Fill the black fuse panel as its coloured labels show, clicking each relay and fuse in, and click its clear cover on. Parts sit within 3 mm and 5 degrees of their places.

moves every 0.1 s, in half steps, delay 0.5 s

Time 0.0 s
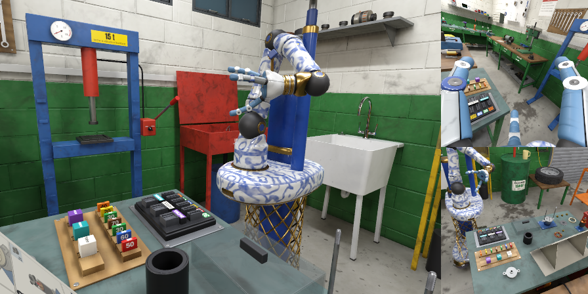C512 R509496453400507500502530596142t500418647i571541647m429541647e553452522

hold
B500503500
B501511500
B502521500
B503531500
B504539500
B505543500
B505545499
B504544499
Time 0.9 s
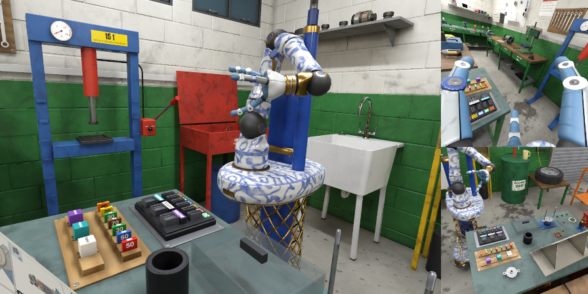C512 R511496450400507499501530596142t500418647i571541647m429541647e555452518

B503539500
B503532500
B503524500
B501513500
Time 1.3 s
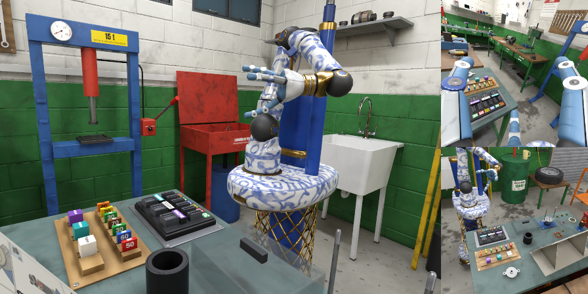C512 R522496435400507500502529596142t500418647i571541647m429541647e566452504

hold
hold
hold
hold
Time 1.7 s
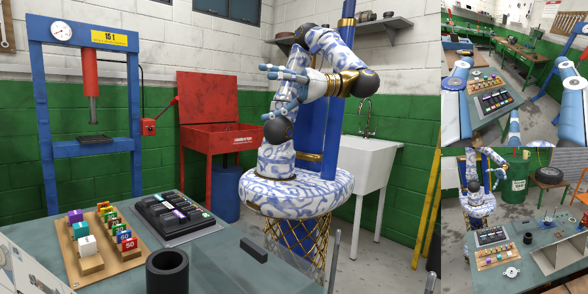C512 R531496424400507500502529596142t500418647i571541647m429541647e575452493

hold
hold
hold
R490502497490498501500t500503500i498499500m502499500
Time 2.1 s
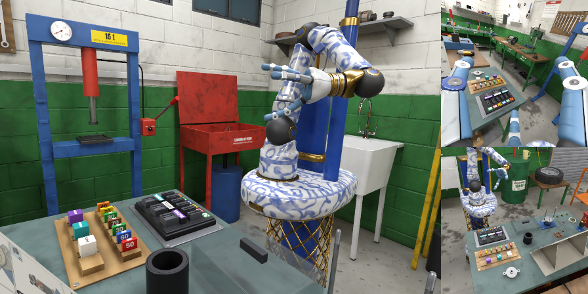C512 R531496424400507500502529596142t500418647i571541647m429541647e575452492

R480506495478498499500t500508500i493496500m507496500
R469508492466496498500t500512500i490494500m510494500
R457510486454496494500t500511500i491495500m509495500
R446514485443498488500t500508500i491495500m509495500
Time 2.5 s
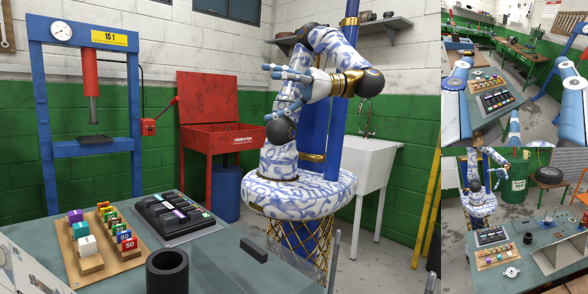C512 R531496424400507500502529596142t500418647i571541647m429541647e575452492

R436518481434500483500t500506500i491495500m509495500
R432520481428502478500t500505500i491495500m509495500
R430520481425504476500t500505500i491495500m509495500
R432522481425508472500t500506500i491495500m509495500
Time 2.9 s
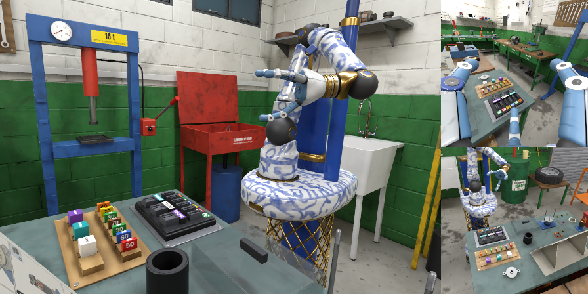C512 R525498422400508496500551586125t500430647i561535647m439535647e577453494

R434522481427512470500t500507500i491494500m509494500
R436520481428516468500t500508500i491494500m509494500
R438520482430518469500t500508500i490494500m510494500
R440522482431522469500t500508500i490494500m510494500
